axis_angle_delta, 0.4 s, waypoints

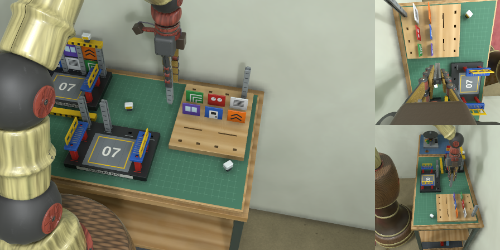R 628 -141 201, 1 -1 -100, -100 4 -1, 17. Base. Camera -283 -338 1094, 64 10 -76, 16 -99 1

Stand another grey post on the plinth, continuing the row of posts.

position: -7.5 9.6 -1.7; rotation: 0.26 0.72 0.65 0.7; gripper: 0.8
base: 0.0 0.0 0.0
